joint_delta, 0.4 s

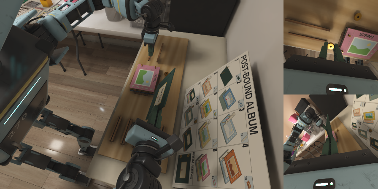R joints 112 30 -75 89 -44 39 -28, 569 49 1030, 2 97 -23, 89 -12 -45, 3. L joints 142 73 -108 100 -84 91 -156, 482 452 907, -1 1 -100, -5 -100 -1, 20. Torso joints 340. Camera 589 -180 1436, -15 56 -81, 98 21 -4

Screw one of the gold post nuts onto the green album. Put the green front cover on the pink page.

R538457421531511423694497 L501506502506501504500480
